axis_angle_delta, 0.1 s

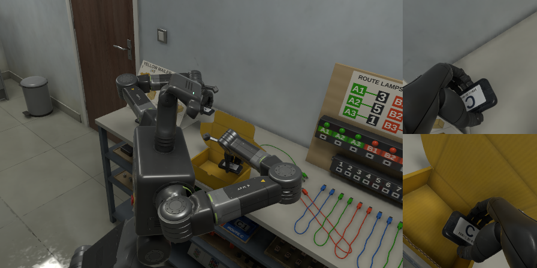R 321 206 959, 1 1 -100, 60 80 1, 52, tips 14 10 124, 21 77 125, 4 78 126, -12 77 121, -28 74 109. L 293 594 1022, 1 0 -100, -67 -75 -1, 52, tips 14 -8 124, 21 -75 125, 4 -76 125, -13 -76 121, -27 -72 109. Base. Camera -75 -810 1805, 21 81 -54, 98 -20 7

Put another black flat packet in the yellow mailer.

right position: -2.0 2.7 -1.5; rotation: -0.01 0.00 -1.00 8.5; gripper: 3.8; thumb: 0.2 2.7 -0.4; index: 0.0 -1.3 -0.2; middle: 0.0 -0.8 -0.2; ring: 0.0 -0.3 -0.1; little: 0.0 0.0 0.0
left position: 0.0 0.0 0.0; gripper: 3.8; thumb: 0.0 -2.7 -0.4; index: -0.1 1.4 -0.3; middle: 0.0 0.7 -0.2; ring: 0.0 0.4 -0.1; little: 0.0 0.0 0.0
base: 0.0 0.0 0.0
